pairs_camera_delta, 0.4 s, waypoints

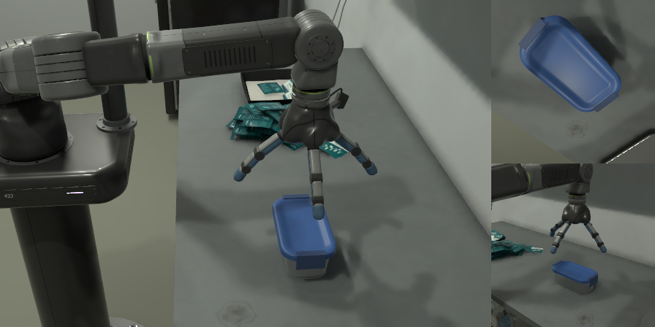R 102 28 1002, 0 84 54, 8 54 -84, 150, tips 0 -112 127, 114 0 129, 0 115 129, -114 0 129. Camera 727, 0 -84 -54

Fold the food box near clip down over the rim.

position x=+0 y=-10 z=-6 rotation rx=+0.0 ry=-0.2 rz=+0.2 thumb thumb_x=+0 thumb_y=+0 thumb_z=+0 index index_x=+1 index_y=+0 index_z=-1 middle middle_x=+0 middle_y=-1 middle_z=+0 ring ring_x=-1 ring_y=+0 ring_z=-1
